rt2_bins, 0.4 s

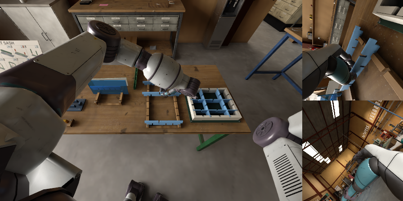R 513 -531 1575, 75 -64 15, -66 -69 30, 119, tips 21 -14 152, 30 130 154, 6 130 155. L 679 158 804, -25 56 -79, -91 -41 0, 1, tips 22 -49 152, 33 -70 154, 9 -71 154. Base. Head 24 55. Camera 184 29 1427, 53 23 -82, 41 -91 0

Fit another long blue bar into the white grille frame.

0 128 128 128 128 128 128 0 128 128 128 128 128 128 128 128 128 130 123 166 128 128 115 255 128 128 128 128 128 128 128 128 128 128 128 128 128 128
